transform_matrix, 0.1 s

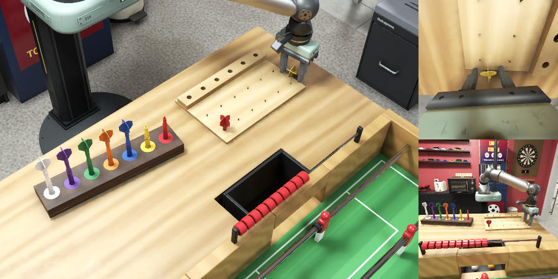R 667 278 22, 0 0 -100, -99 -13 0, 47. Base. Camera 1377 -716 1130, -47 45 -76, 68 73 1
matrix: 0.126 -0.992 -0.001 0.667 -0.992 -0.126 -0.001 0.278 0.001 0.002 -1.000 0.022; gripper: 0.047
base: 0.000 0.000 0.000

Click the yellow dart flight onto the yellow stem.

matrix: 0.135 -0.991 -0.001 0.667 -0.991 -0.135 -0.002 0.278 0.001 0.002 -1.000 0.021; gripper: 0.007
